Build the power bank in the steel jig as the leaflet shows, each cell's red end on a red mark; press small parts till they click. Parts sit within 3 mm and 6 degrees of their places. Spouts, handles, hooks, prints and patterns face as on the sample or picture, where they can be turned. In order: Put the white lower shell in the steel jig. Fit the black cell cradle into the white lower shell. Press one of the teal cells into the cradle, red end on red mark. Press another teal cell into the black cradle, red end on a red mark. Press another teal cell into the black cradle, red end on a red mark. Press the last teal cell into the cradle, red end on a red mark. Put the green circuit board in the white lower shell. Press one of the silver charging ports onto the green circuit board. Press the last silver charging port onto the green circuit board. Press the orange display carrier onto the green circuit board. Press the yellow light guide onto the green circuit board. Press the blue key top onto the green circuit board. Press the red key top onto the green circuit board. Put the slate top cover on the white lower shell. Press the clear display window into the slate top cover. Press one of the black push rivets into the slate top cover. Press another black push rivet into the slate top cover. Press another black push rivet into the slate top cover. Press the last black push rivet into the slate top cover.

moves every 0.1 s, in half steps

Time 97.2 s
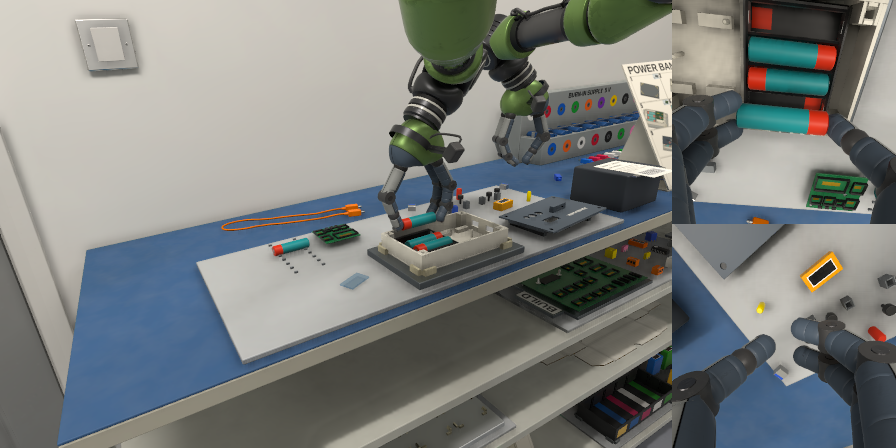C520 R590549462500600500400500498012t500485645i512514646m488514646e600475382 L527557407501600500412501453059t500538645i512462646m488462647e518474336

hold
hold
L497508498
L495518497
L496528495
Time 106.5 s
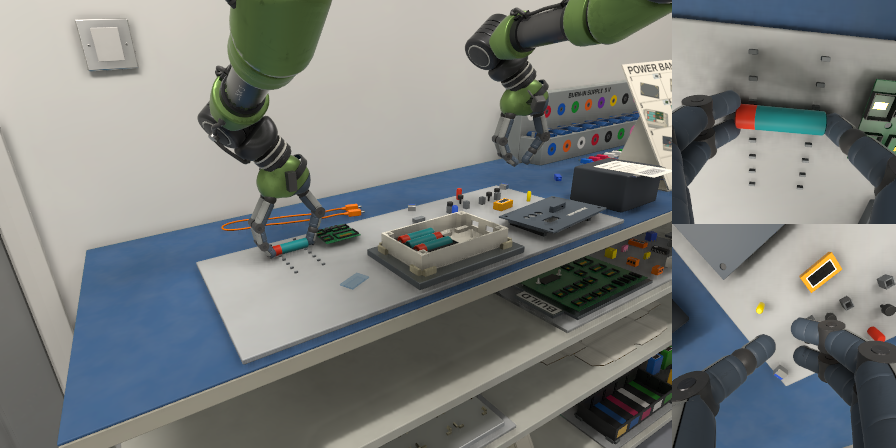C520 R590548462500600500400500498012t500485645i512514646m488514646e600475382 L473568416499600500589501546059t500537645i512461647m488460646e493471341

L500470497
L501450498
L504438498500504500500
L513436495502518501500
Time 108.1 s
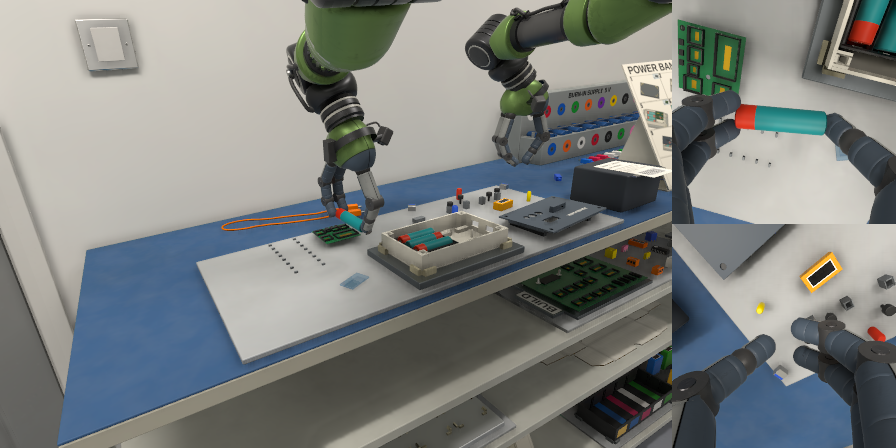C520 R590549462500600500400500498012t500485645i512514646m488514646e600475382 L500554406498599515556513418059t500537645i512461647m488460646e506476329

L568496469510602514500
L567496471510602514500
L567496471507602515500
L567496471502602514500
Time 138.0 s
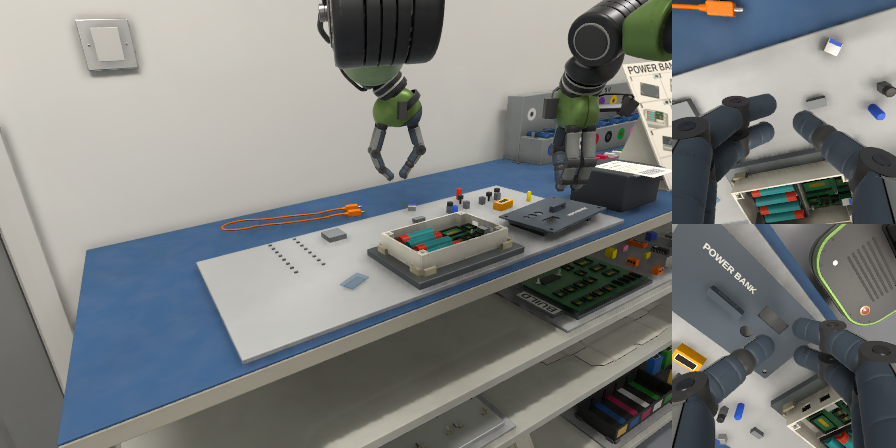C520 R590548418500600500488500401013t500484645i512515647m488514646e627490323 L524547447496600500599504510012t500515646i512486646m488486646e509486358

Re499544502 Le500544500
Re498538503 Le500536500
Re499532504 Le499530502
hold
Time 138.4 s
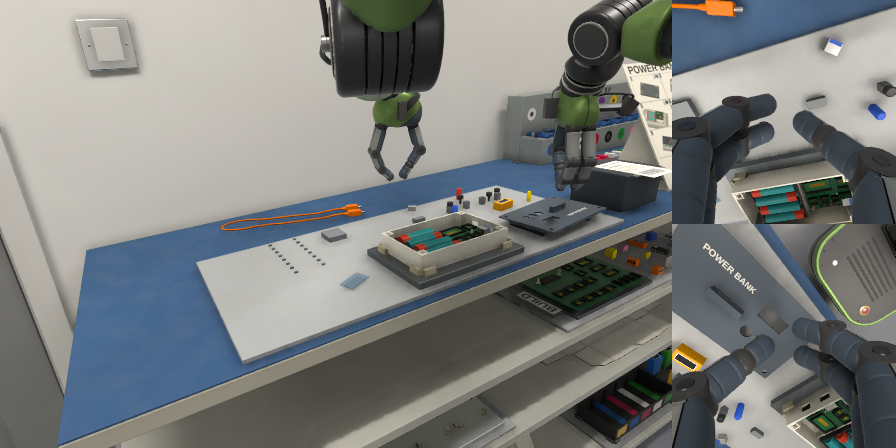C520 R590548417500600500488500401013t500484645i512515647m488514646e627496323 L524547447496600500599504510012t500515646i512486646m488486646e509492358

L500500497
hold
hold
L507506505
L516512516500498500500
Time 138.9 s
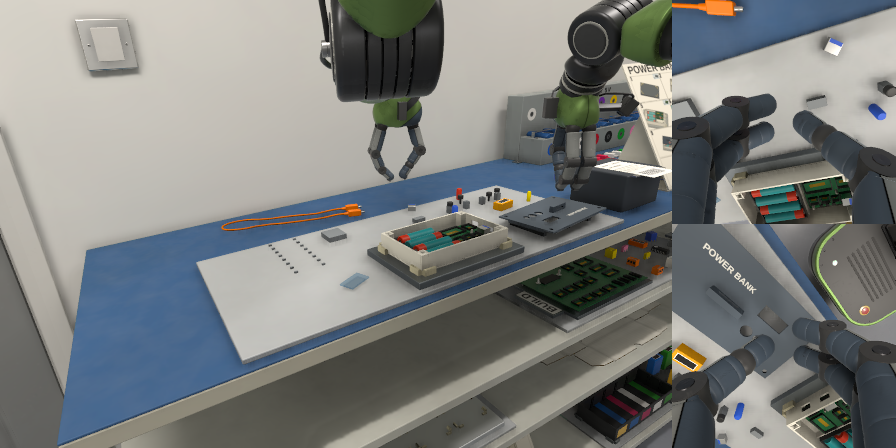C520 R590548417500600500488500401013t500484645i512515647m488514646e627497323 L524547447496600500599504510012t500515646i512486646m488486646e509493358

L533526533
L546538549502496501500
L551552553502496501500
L546558549502496501500
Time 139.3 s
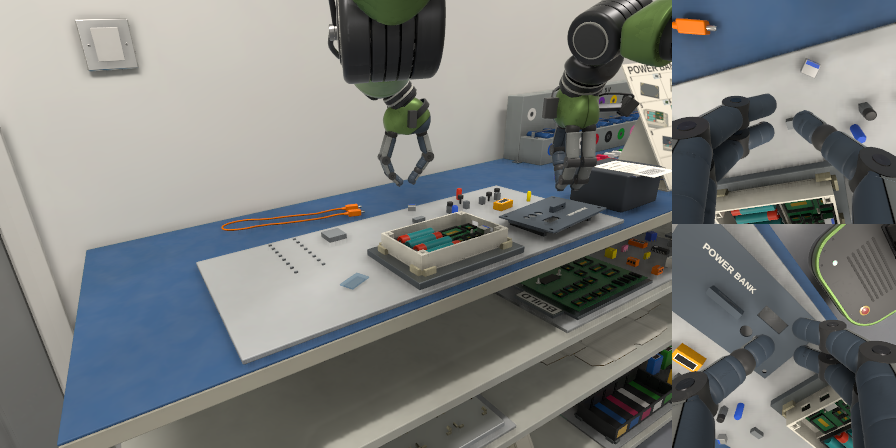C520 R590548417500600500488500401013t500484645i512515647m488514646e627497323 L529552452496600500599504512012t500515646i512486646m488486646e512489365

L531552532
R500500497 L517540517
L505524503
hold
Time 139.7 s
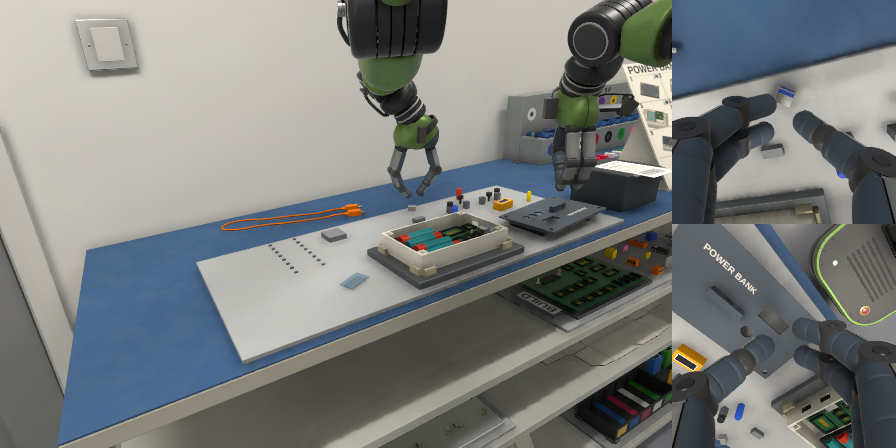C520 R590549418500600500488500401013t500484645i512515647m488514646e627497323 L534561458495600500599505513012t500515646i512486646m488486646e514483372

L500502497
hold
hold
L500502497500506500500
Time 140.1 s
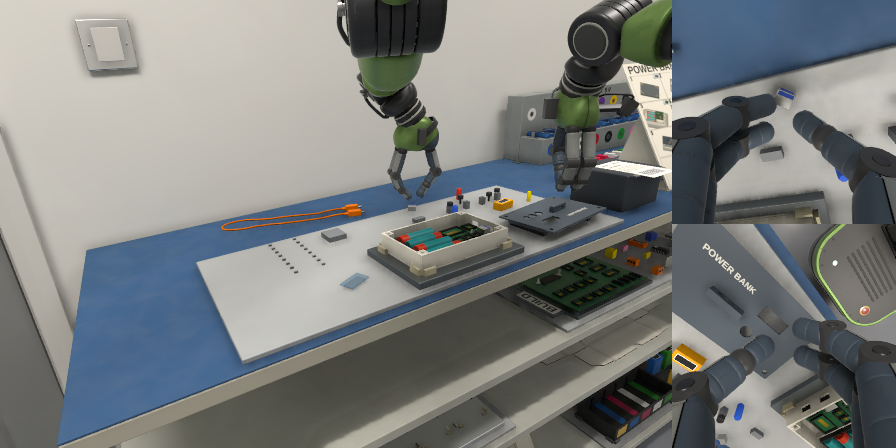C520 R590549418500600500488500401013t500484645i512515647m488514646e627497323 L534561458495600500599505513012t500515646i512486646m488486646e514483372

L499508494501510498500
L497516493501512498500
L497522493500512500500
L498526496e501492513
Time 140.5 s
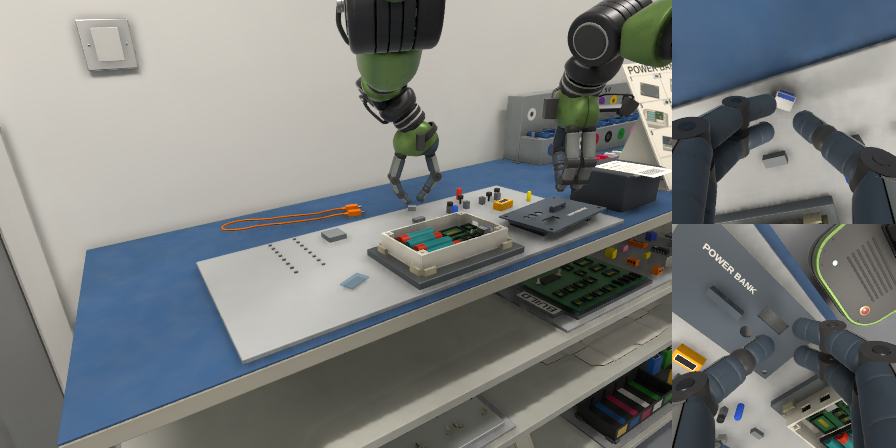C520 R590549418500600500488500401013t500484645i512515647m488514646e627497323 L534564457496600501600504507012t500515646i512486646m488486646e514482373

L500524497e501492513
Le500498507
hold
L500502497
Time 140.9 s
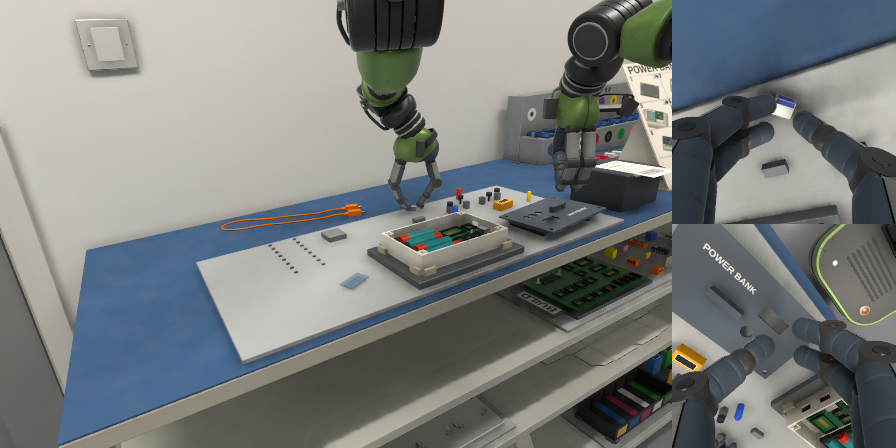C520 R590549418500600500488500401013t500484645i512515647m488514646e627498323 L534567458495600500600505505012t500515646i512486646m488486646e514482375

Lt500496500i500503500m500503500
Lt500495500i500504500m500504500
Lt500495500
Lt500499500i500499500m500504500
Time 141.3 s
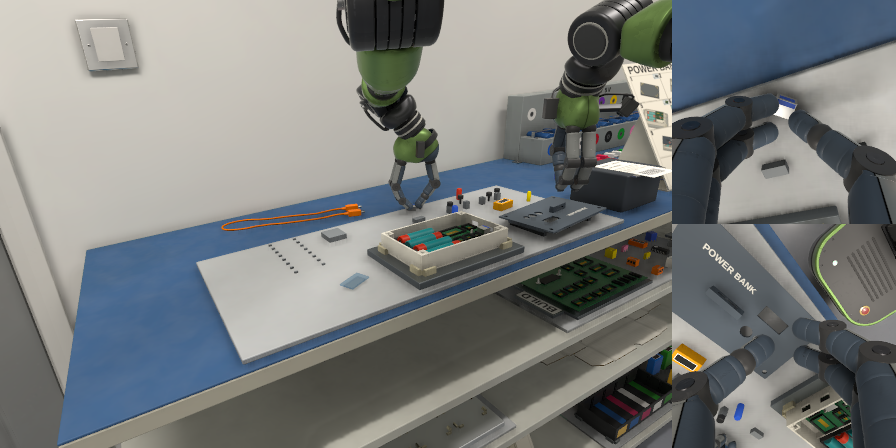C520 R590549418500600500488500401013t500484645i512515647m488514646e627498323 L534567457495600501600505505007t500512646i512488647m488489646e514482375

Lt500500499m500504500
Lm500504500
Lm500504500
Lt500498500i500501500m500500499
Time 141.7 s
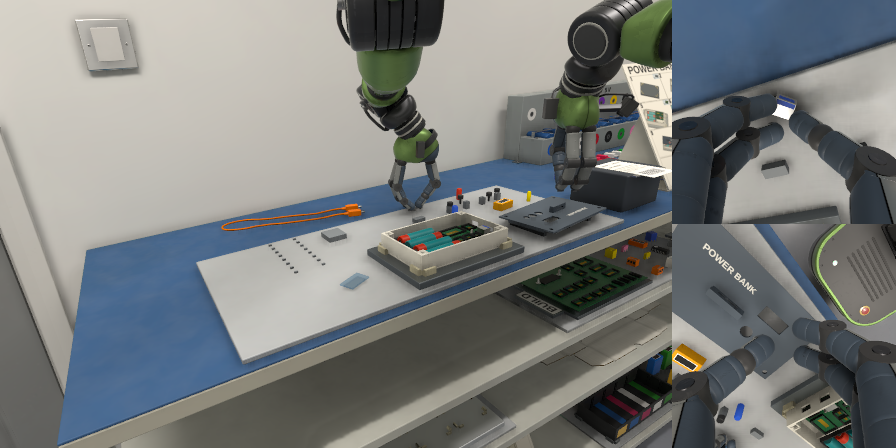C520 R590549418500600500488500401013t500484645i512515647m488514646e627498323 L534567457495600500600505505005t500512645i512486646m488494646e514482375

Lt500494498i500504499m500502499
hold
hold
Lt500497499i500505498
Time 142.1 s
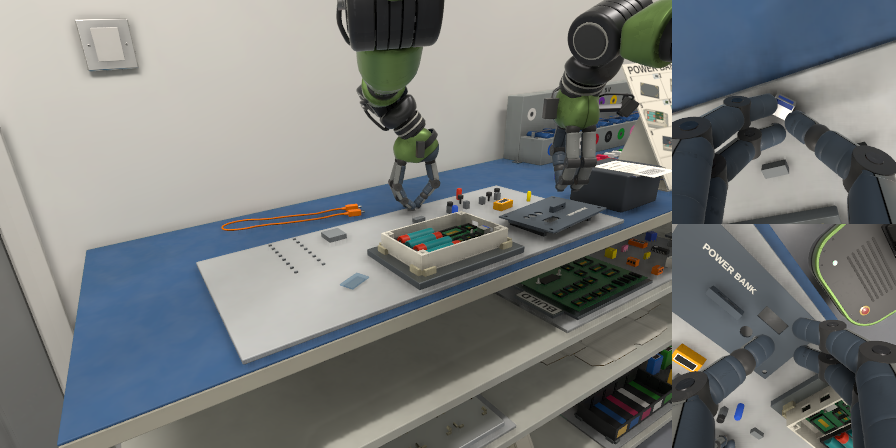C520 R590549418500600500488500401013t500484645i512515647m488514646e627498323 L534567457495600501600505505002t500509644i512487646m488495645e514482375

hold
hold
L500486497
L500472497t500497499i500504499
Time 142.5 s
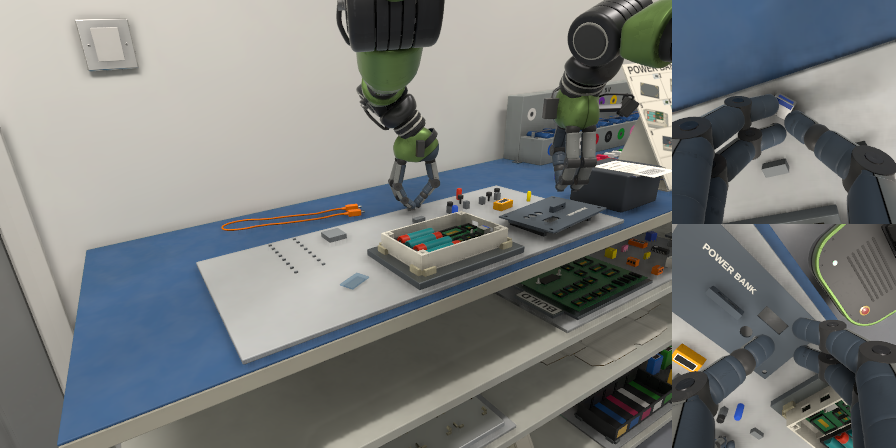C520 R590549418500600500488500401013t500484645i512515647m488514646e627498323 L534566457495600500600505505001t500509644i512487646m488495645e514482375

L500456497t500497499m500501500
L501444496t500496498i500505498m500502499
L506438485503508500500t500495498i500506498
L511440466502516501500i500507498m500503499
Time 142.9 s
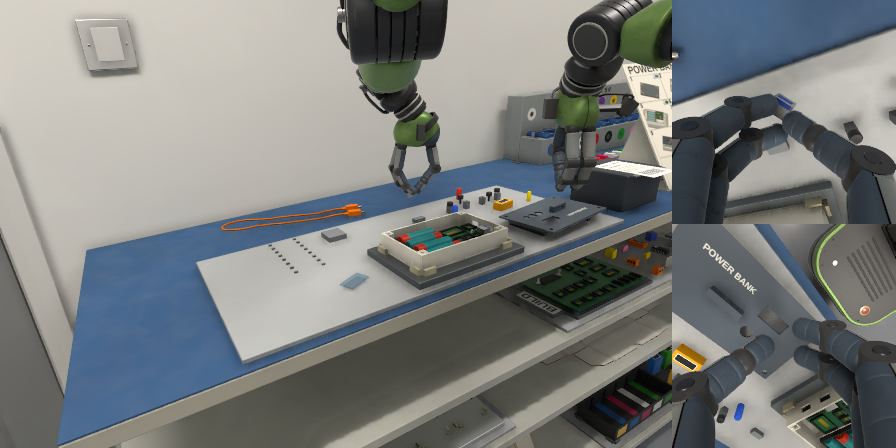C520 R590549418500600500488500401013t500484645i512515647m488514646e627498323 L534559457496600501600504505000t500508644i512487646m488496645e514485371

L523454436502532501500t500495498i500508497m500503499
L533470408500546503500t500495498i500510496
L542486388500556503500t500494498m500504499
L544492377502562504500
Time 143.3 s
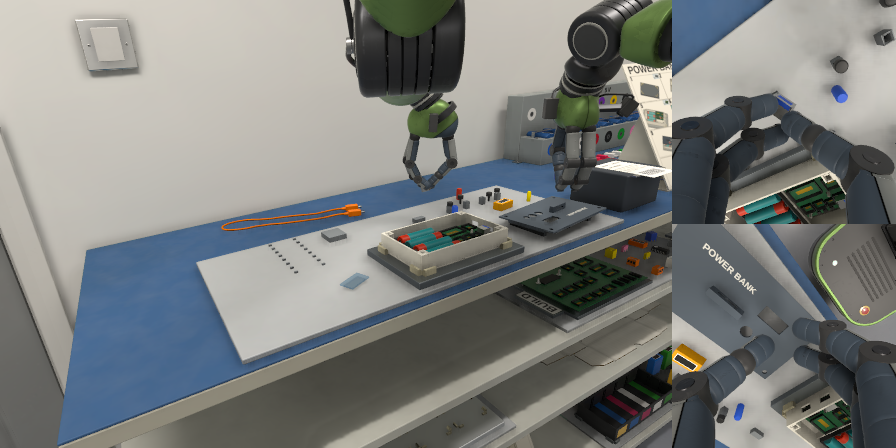C520 R590549418500600500488500401013t500484645i512515647m488514646e627498323 L540553443495600504598506479000t500507643i512487647m488498645e515493360

L547496374501564506500i500511496
L547496374501564506500m500503498
L544502382499562504500
L540508394499554504500
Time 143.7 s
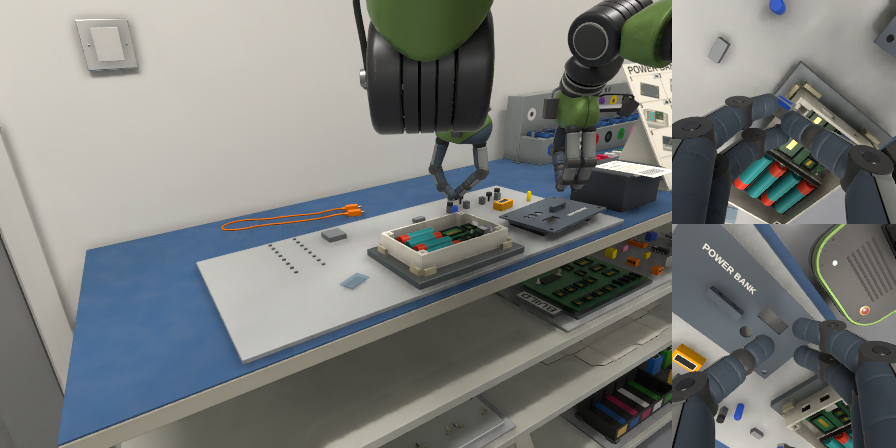C520 R590549417500600500488500401013t500484645i512515647m488514646e627498323 L546552425494600507586509450000t500507644i512487647m488498645e517500346

L529518420499542504500
L521522446500526503500
L511518471499514502500
L504510488i500512495
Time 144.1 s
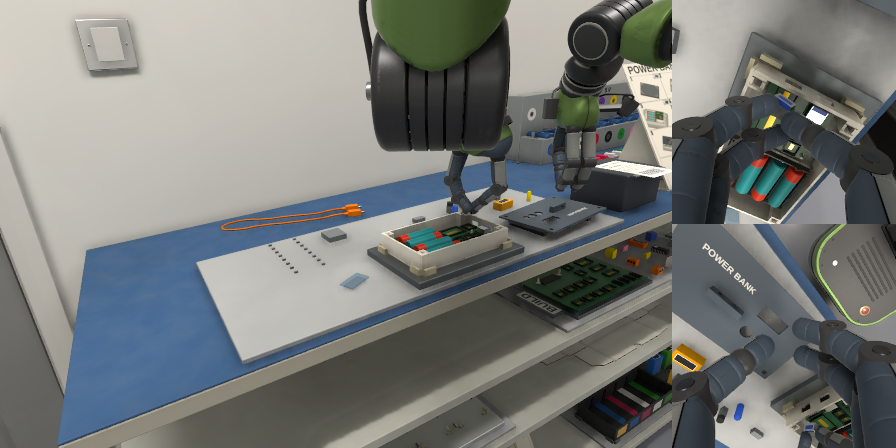C520 R590549417500600500488500401013t500484645i512515647m488514646e627498323 L551556414493599508574511434000t500506644i512487647m488498644e518503338

hold
hold
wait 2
R500500497 L500500497
Re500490500 Le500492500
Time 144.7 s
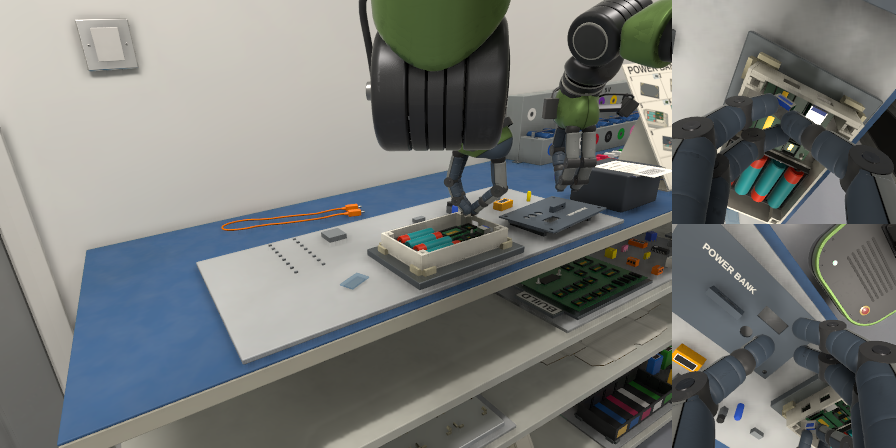C520 R590549418500600500488500401013t500484645i512515647m488514646e627498323 L551556414493599508574510433000t500506644i512487647m488498644e518503338

Re500482500 Le500482500
Re500470500 Le500472500
Re500464500 Le500464500
Re500456500 Le500458500
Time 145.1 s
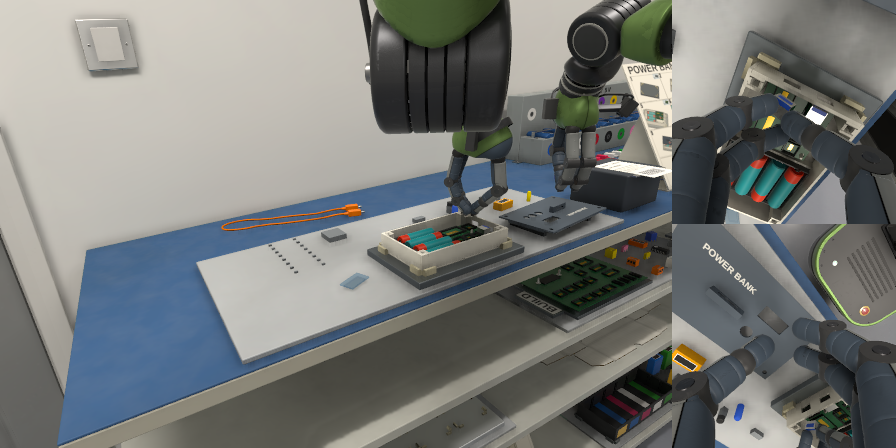C520 R590549418500600500488500401013t500484645i512515647m488514646e627495323 L551556414493599508574510433000t500506644i512487647m488498644e518499338

R500500497e500452500 Le500452500
Re499448502 Lt500495499i500513494e500448503
Re498448503 Le500446503
Re498450503 Le502446504
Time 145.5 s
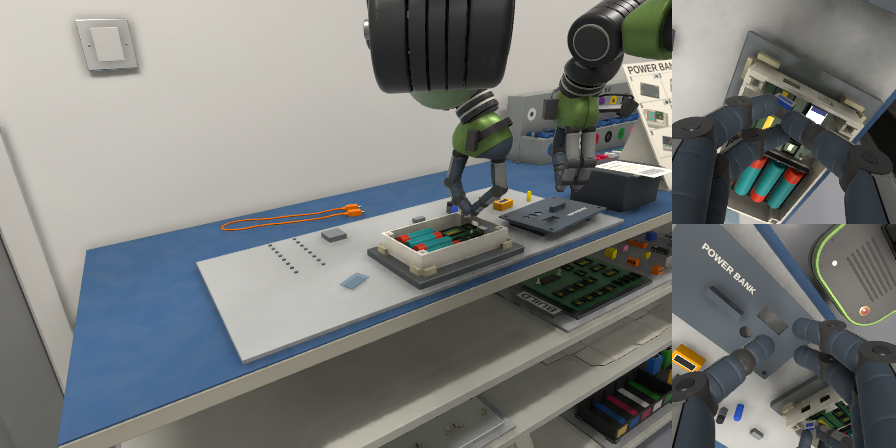C520 R590549417500600500488500401013t500484645i512515647m488514646e627487323 L551556414493599508574510433000t500507644i512487647m488498644e518491339

Re499456504 Le501452506
Re499462504 Le501458506
R500498497e499470504 Le502466504
Re498478503 L500496497
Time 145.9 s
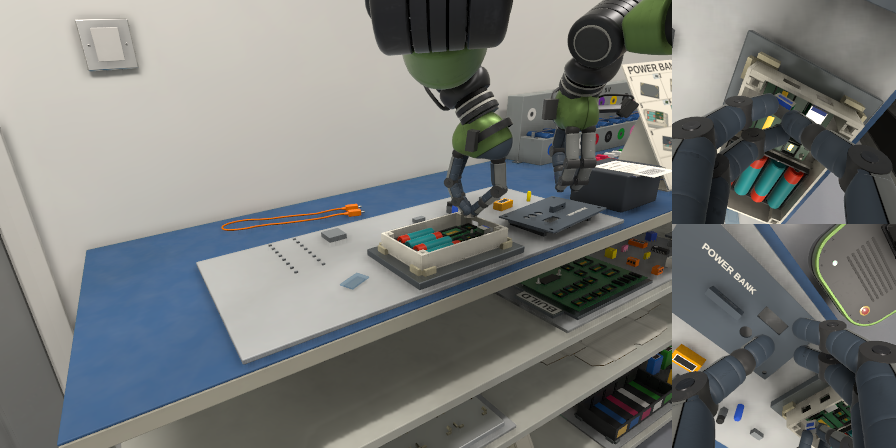C520 R590549417500600500488500401013t500484645i512515647m488514646e626480324 L550556414493599508574510433000t500507645i512487647m488498644e518484340

hold
hold
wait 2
L501500498500496500500
L500500497503488500500
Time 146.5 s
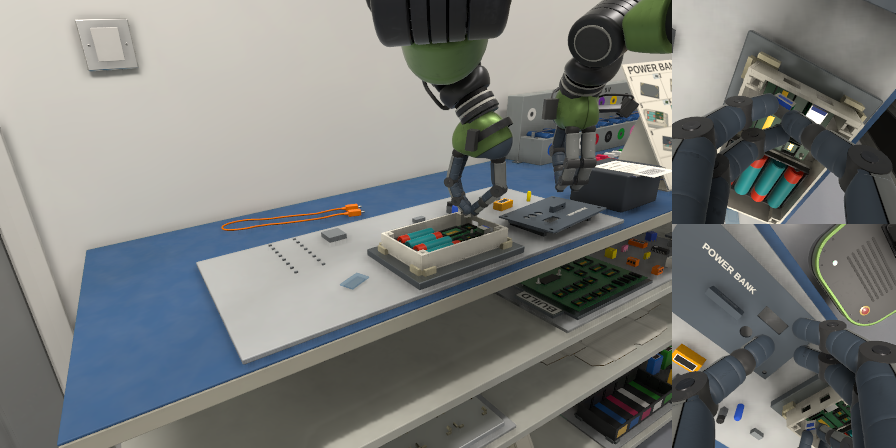C520 R590549418500600500488500401013t500484645i512515647m488514646e626478324 L550556414493599508574510434000t500507645i512487647m488498644e518482340

L501504496503482500500
L501506496504478501500
L501510496502482501500
L500512497502488501500
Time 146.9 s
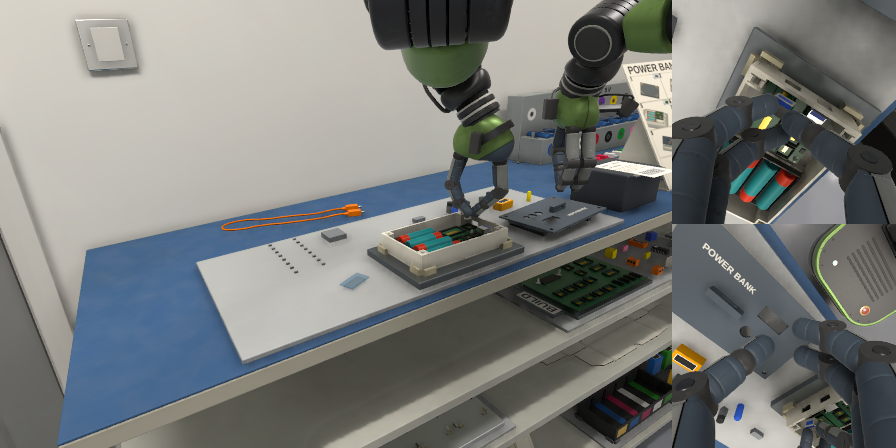C520 R590549417500600500488500401013t500484645i512515647m488514646e626478324 L551557414492599508581511442000t500507645i512487647m488498644e518483338

L500512497
L498512499
L500512497
L500512497i500514494m500504499
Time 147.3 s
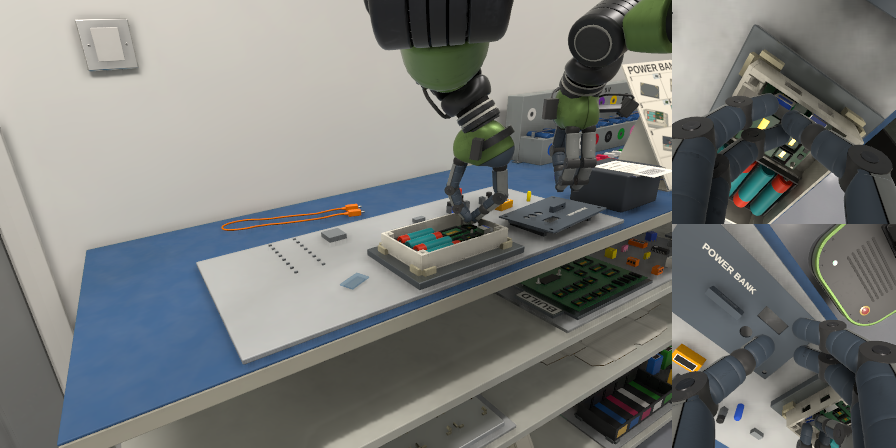C520 R590549417500600500488500401013t500484645i512515647m488514646e626478324 L551559414492599508582512444000t500507645i512487647m488498644e518483338

L500510497
hold
hold
hold
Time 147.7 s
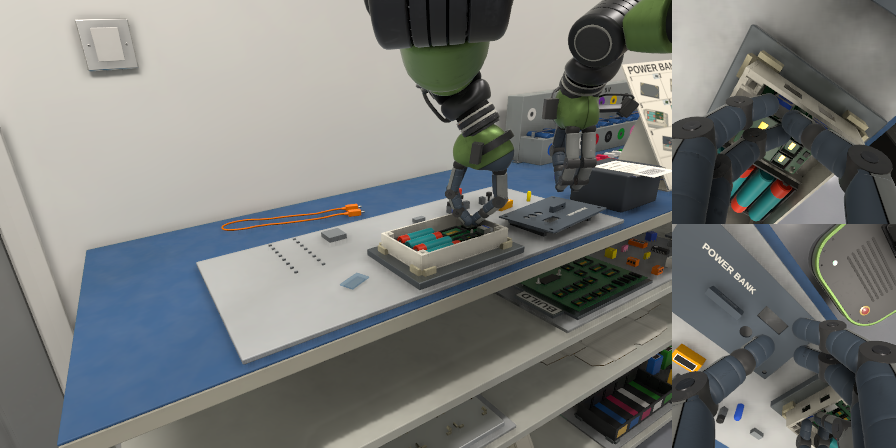C520 R590549417500600500488500401013t500484645i512515647m488514646e626478324 L551561414492599508582512444000t500507645i512488647m488498645e518483338

L500506497
L500510497
L500516497
L499522494
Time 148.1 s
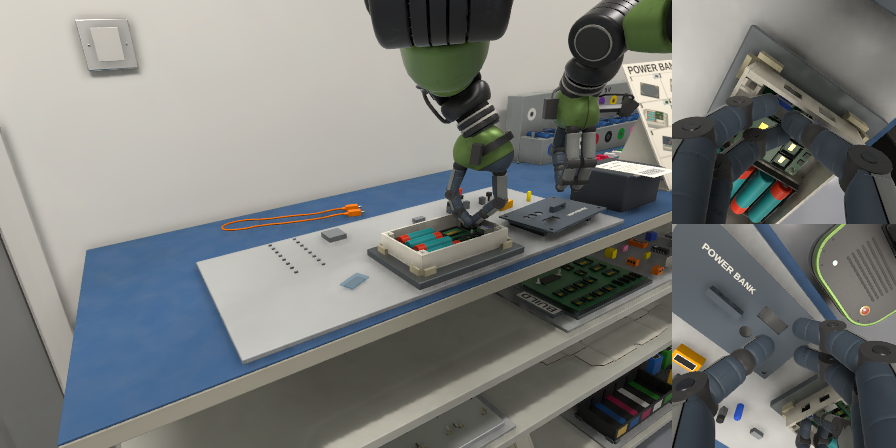C520 R590549417500600500488500401013t500484645i512515647m488514646e626478324 L551561414492599509582512444000t500507645i512488647m488498645e518483338

L499526494
L499530494t500491496i500510496m500504498
hold
L496528495
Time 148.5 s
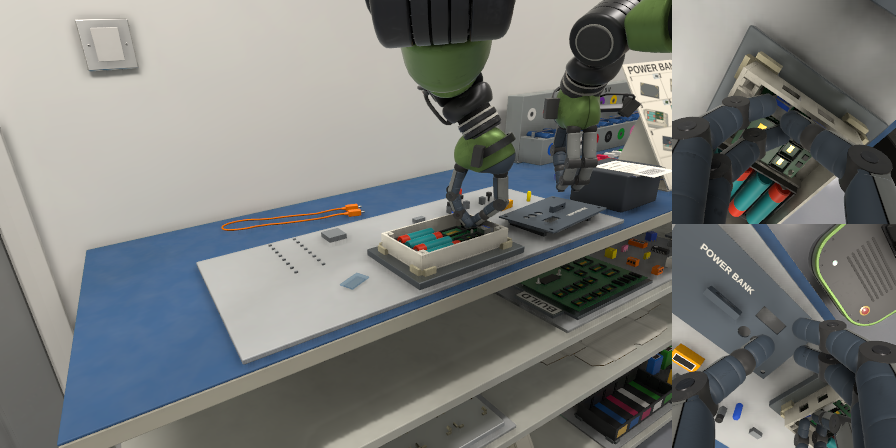C520 R590548417500600501488500401013t500484645i512515647m488514646e626478324 L551561414491599510582513444000t500506644i512486646m488498645e518483338

hold
hold
L495530497
L495534497
hold
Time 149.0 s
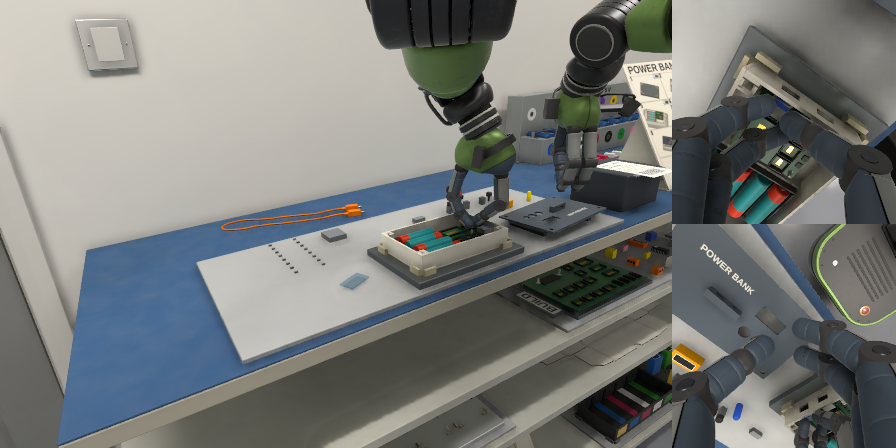C520 R590548417500600501488500401013t500484645i512515647m488514646e626478324 L551562414491599511582513445000t500506643i512486645m488498645e518483338

L495534497
R499500504
hold
hold
L495534497
L495536497
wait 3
L494526498
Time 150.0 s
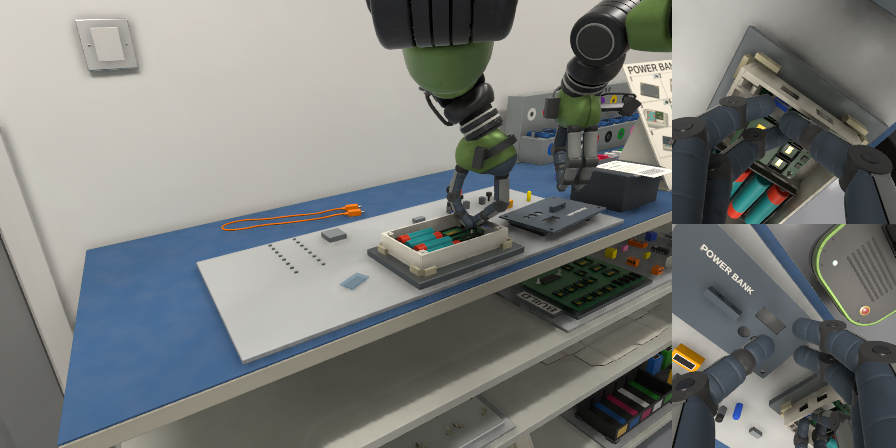C520 R590548417500600501488501401013t500484645i512515647m488514646e626478324 L551562414491599512582514445000t500505643i512485645m488498645e518483337

L494518498
L496508499
L497500500t500495498i500509499m500503499
L497498500t500498499i500503499m500501499
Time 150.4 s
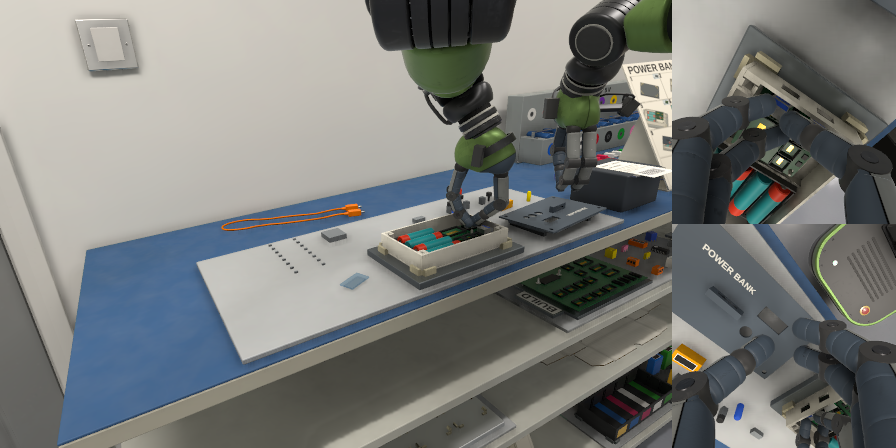C520 R590548417500600500488500401013t500484645i512515647m488514646e626479324 L551561414491599510582513444000t500506643i512486646m488498645e518483338

L497498500t500501500i500499499m500499500
L496494499i500498499
L496490499
L496486499500490497500
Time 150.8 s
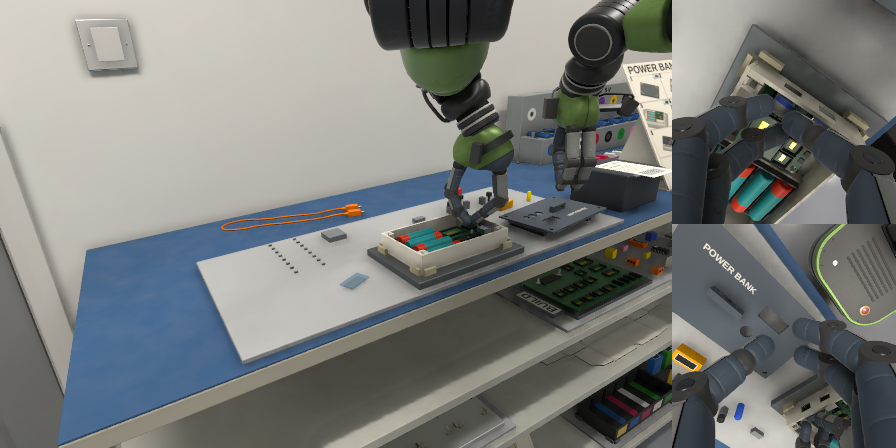C520 R590548418500600500488500401013t500484645i512515647m488514646e626478324 L550560414491599509582512444000t500507644i512485645m488497645e518483338

L494486501499478494500t500500499m500499500
L494490501499464494500t500502500m500496500
L493496503499454492500t500503501i500501501m500493501
L492498501499450492500t500504502i500503501m500493501
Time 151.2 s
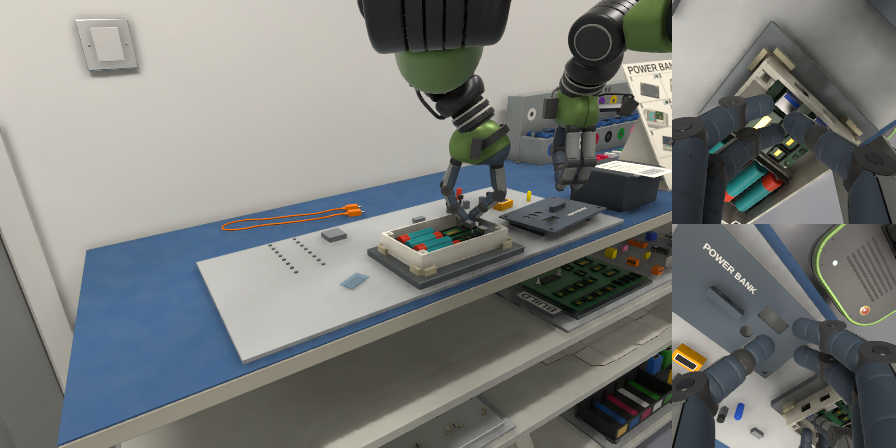C520 R590548418500600500488500401013t500484645i512515647m488514646e626478324 L550559415494600506592508461003t500509644i512484646m488493645e517484336

L492500501499448492500i500504501m500495501
L492500501497448493500t500503501
L493500503497448493500
L492500501496448492500
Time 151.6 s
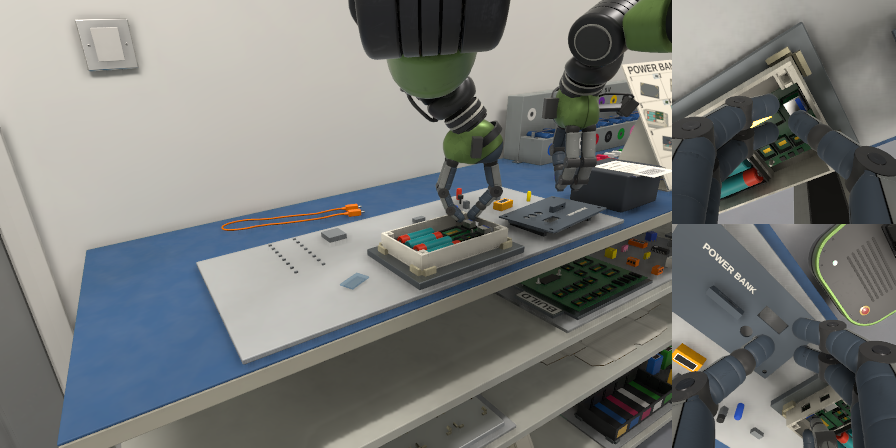C520 R590548418500600500488500401013t500484645i512515647m488514646e626478324 L548559415496600503599504490007t500512645i512488647m488489646e515484333

L492500501496450492500
L492498501497454493500
L494500501498462496500
L494508498500476497500
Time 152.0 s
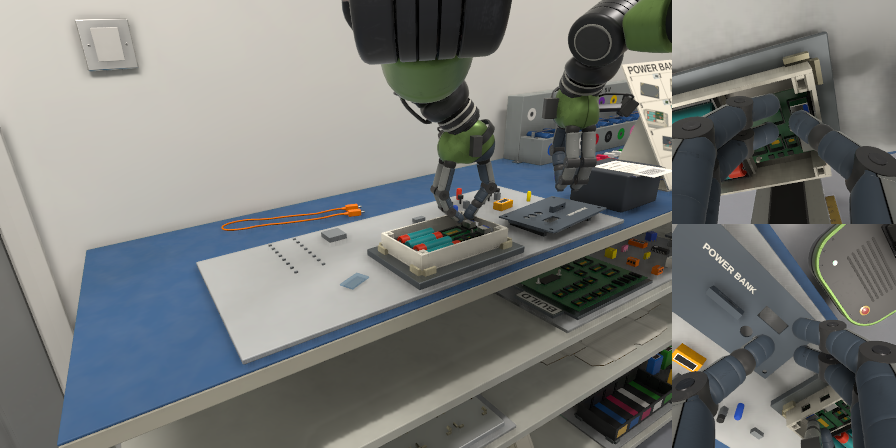C520 R590548418500600500488500401013t500484645i512515647m488514646e626478324 L547559415499600500599501515007t500513645i512488647m488489646e514485330

L497514498
L498522496
L498526496
L498532496
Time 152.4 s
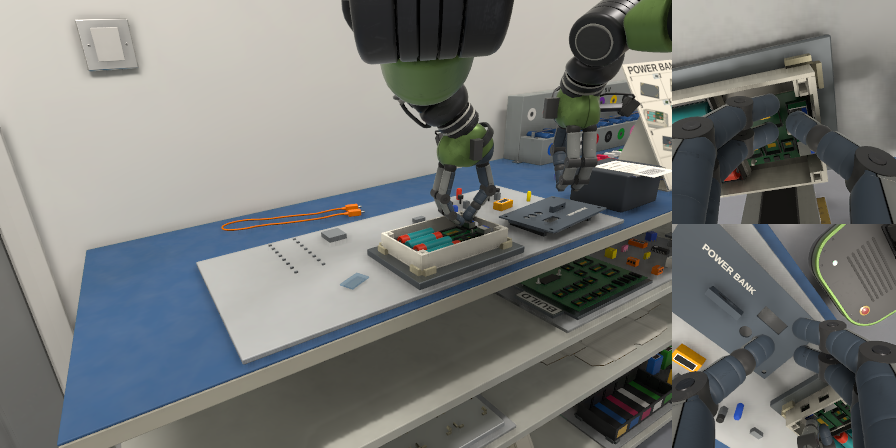C520 R590548417500600500488500401013t500484645i512515647m488514646e626478324 L548560415501600501598499518004t500510643i512488647m488489646e514485329

L496536495499500502500t500503502
L495536494t500505503
L492534494t500507505
Lt500509506
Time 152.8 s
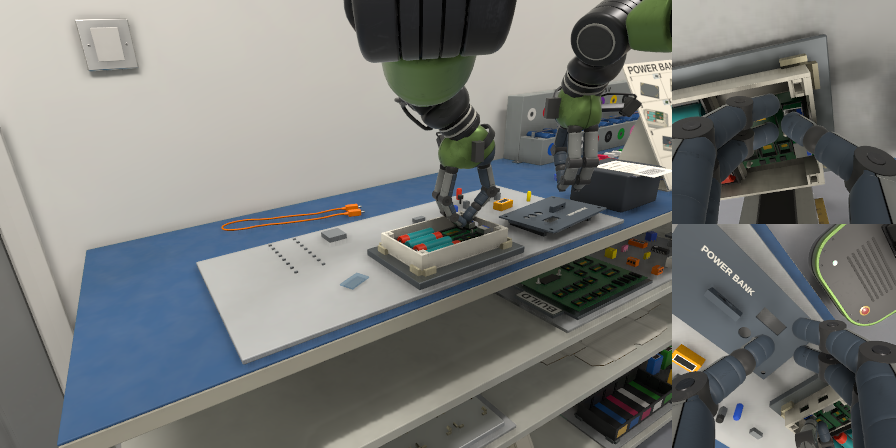C520 R591548417500600501488500401013t500484645i512515647m488514646e626478324 L548561416501600501598498518001t500507641i512488647m488489646e514485330

Lt500510507
Lt500512507
Lt500513507
Lt500514507
R498498503 L489526495t500515507
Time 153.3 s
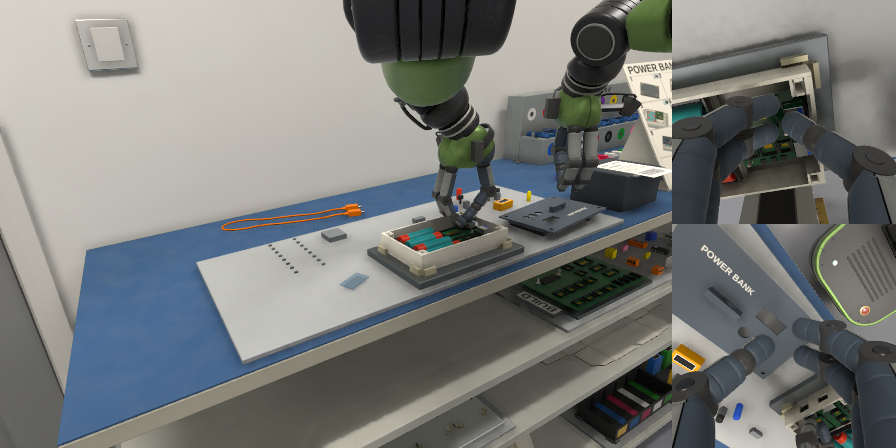C520 R590548417500600501488501401013t500484645i512515647m488514646e626478324 L548561415502600501598498518002t500507643i512488647m488489646e514485330

R498494503 L492512494t500516508
R498492503 L489494495t500516507
L487474494t500515506
L472458490t500514504
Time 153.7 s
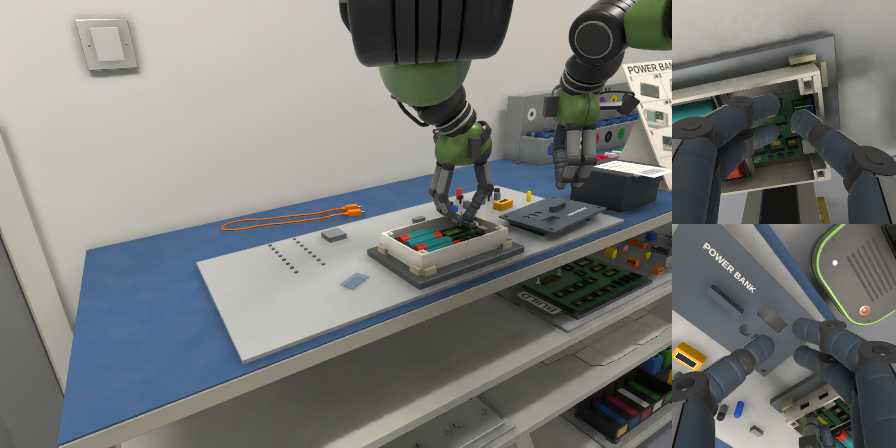C520 R590548417500600500488500401013t500484645i512515647m488514646e626479324 L546559415501600500598499518012t500518649i512488647m488489646e513486328

L449444486t500506501
L416450478t500498497i500495500m500494501
R501498496 L386466471t500494496
L368484469i500496500m500495500
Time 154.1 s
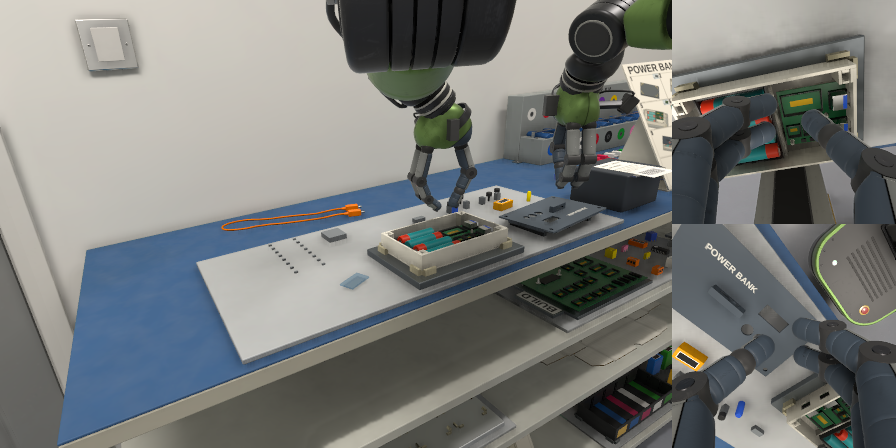C520 R590547417500600500488500401013t500484645i512515647m488514646e626478324 L535551413500600500598500518018t500521648i512485647m488486647e511487323

L361492469t500497498
L358496469
L358496469
L358496469
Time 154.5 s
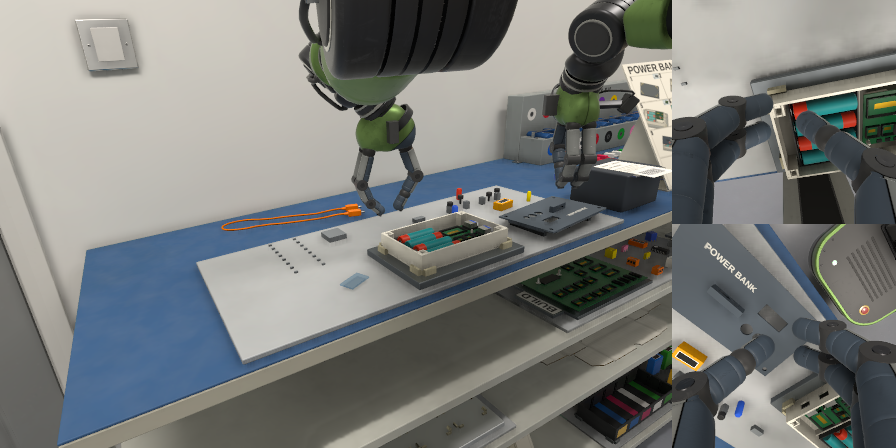C520 R590547417500600500488500401013t500484645i512515647m488514646e626478323 L515550408501600501598499518017t500518646i512484647m488483646e508487319

L359496467
L359496467
L359494467
L361494469
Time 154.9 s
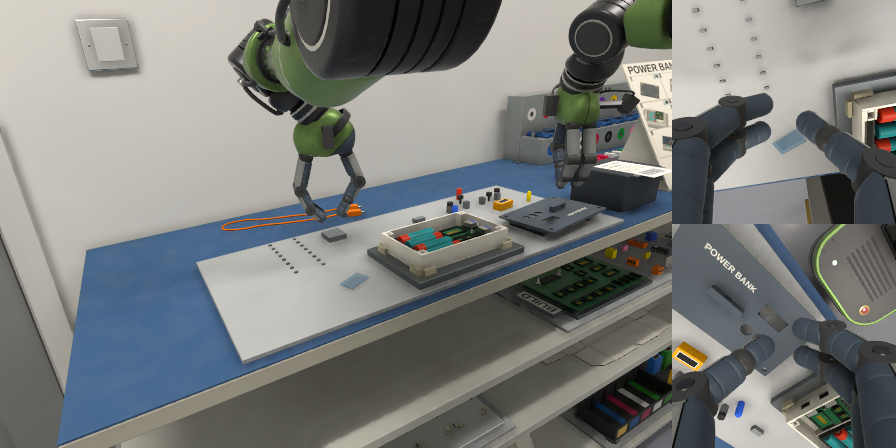C520 R590547417500600500488500401013t500484645i512515647m488514646e626478324 L489549403501600500598499518017t500518646i512484647m488483646e505487320

L364494471
L382496474
L410496479
L443498484
